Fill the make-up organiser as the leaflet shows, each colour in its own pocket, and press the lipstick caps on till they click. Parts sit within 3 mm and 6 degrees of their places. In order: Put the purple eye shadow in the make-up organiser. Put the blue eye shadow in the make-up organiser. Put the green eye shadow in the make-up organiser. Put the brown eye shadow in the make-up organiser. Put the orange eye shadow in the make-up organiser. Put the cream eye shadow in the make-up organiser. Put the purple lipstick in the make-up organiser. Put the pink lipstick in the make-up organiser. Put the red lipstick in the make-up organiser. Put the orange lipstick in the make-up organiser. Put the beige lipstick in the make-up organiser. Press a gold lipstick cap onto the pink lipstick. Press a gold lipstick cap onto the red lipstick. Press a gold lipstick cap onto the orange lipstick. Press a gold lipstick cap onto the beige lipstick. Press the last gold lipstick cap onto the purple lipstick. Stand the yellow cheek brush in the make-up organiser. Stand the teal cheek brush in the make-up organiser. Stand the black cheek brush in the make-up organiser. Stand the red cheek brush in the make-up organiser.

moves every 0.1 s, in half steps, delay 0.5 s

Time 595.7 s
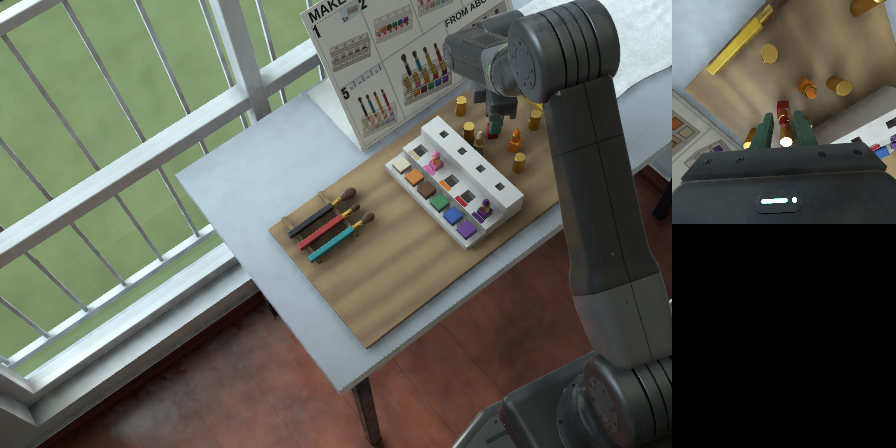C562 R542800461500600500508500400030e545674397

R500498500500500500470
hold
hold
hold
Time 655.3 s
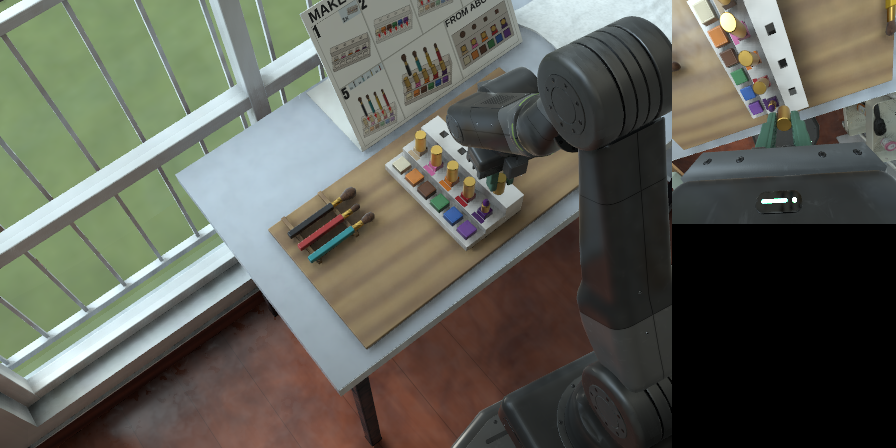C562 R536780415500600501593500538020e546646362

hold
hold
hold
hold
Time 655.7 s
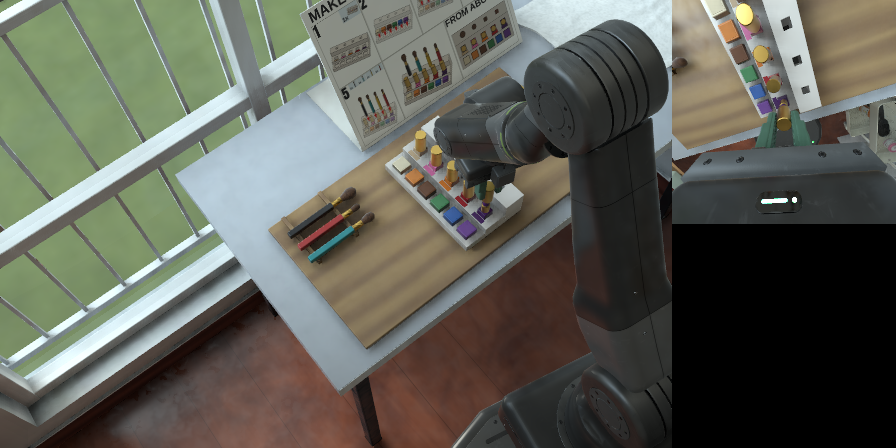C562 R534783414500600500592499538020e544647363

hold
R502500500
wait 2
R500498498
hold
R500502498
R500508498
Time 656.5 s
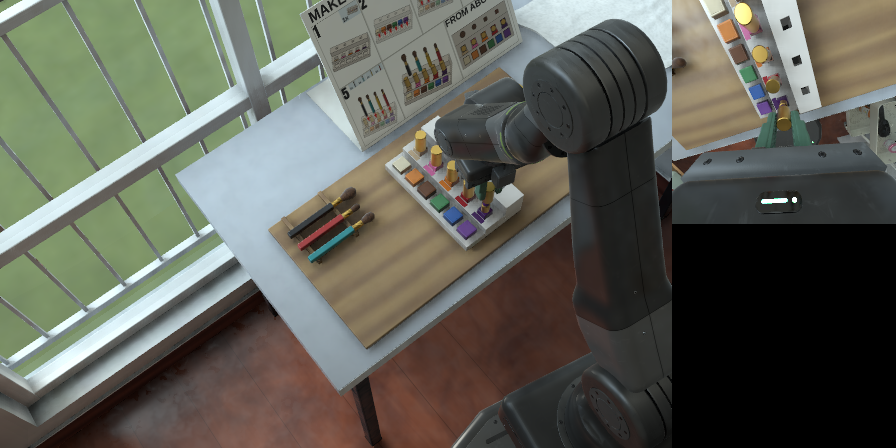C562 R534783415500600501592499538020e544647364

R500516498
R500520498
R500520498500500502500
R502520498
R502520498
R500520498
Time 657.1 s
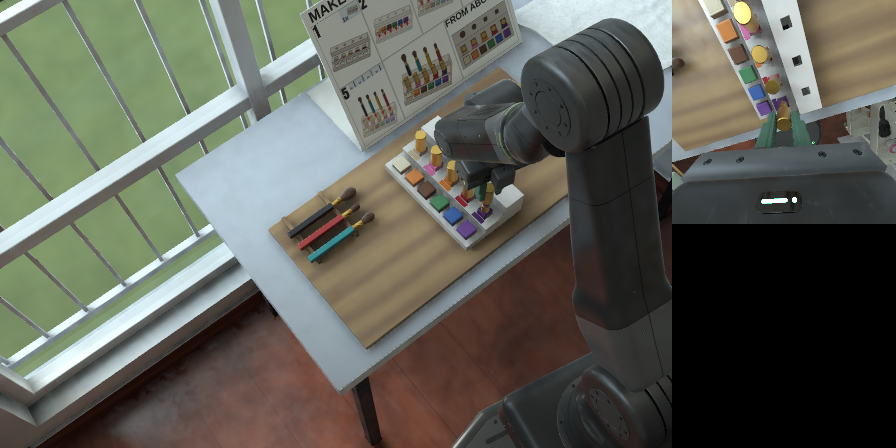C562 R534785414500600500592499538020e543648365

R500518498
R500516498
R500512498
R500514498
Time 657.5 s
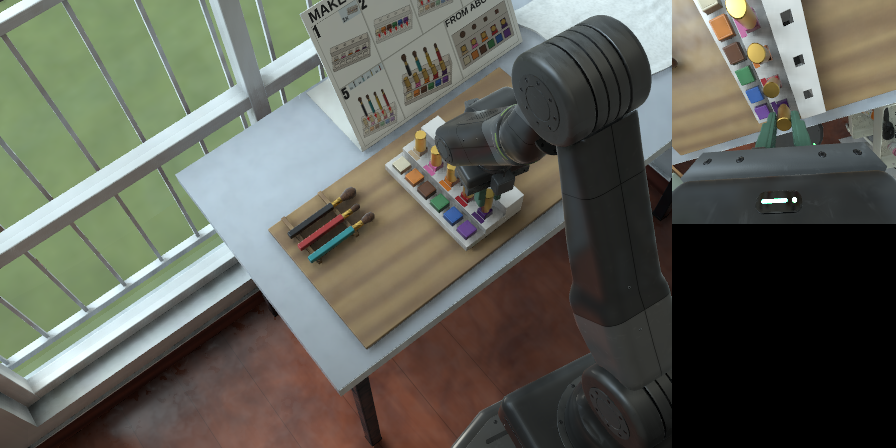C562 R534790414500600500592500538020e542651368

R502506498
R502496498
hold
R500496500
